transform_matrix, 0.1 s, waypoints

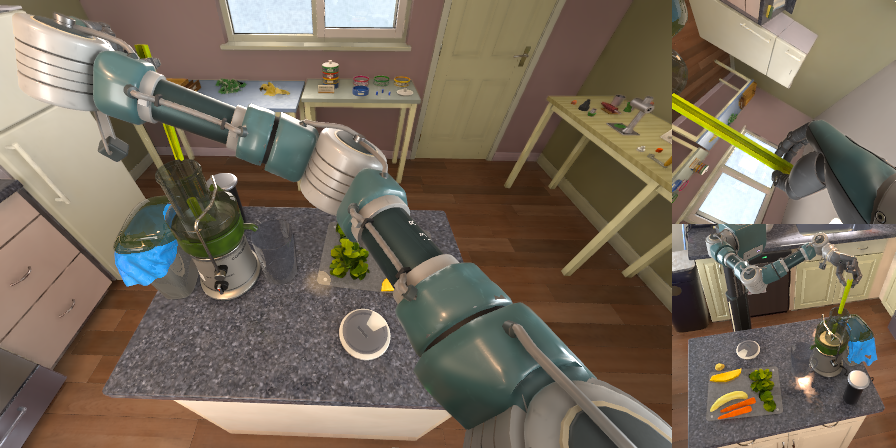R 750 0 590, 70 -69 -18, 70 71 1, 15, tips 15 31 124, 24 61 125, 6 62 124, -10 43 56, -22 41 51. Base. Head -28 45. Camera 127 -41 724, 62 -33 -71, -47 -88 0
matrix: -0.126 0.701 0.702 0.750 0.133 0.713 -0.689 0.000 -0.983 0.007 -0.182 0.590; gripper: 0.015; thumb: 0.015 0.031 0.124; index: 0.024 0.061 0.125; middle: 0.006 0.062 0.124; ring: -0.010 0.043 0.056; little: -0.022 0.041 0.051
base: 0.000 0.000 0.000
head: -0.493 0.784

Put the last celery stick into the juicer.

matrix: -0.090 0.701 0.707 0.739 0.089 0.713 -0.695 0.017 -0.992 0.000 -0.126 0.562; gripper: 0.000; thumb: 0.018 0.047 0.119; index: 0.022 0.053 0.123; middle: 0.005 0.055 0.122; ring: -0.010 0.043 0.055; little: -0.021 0.041 0.051
head: -0.501 0.784
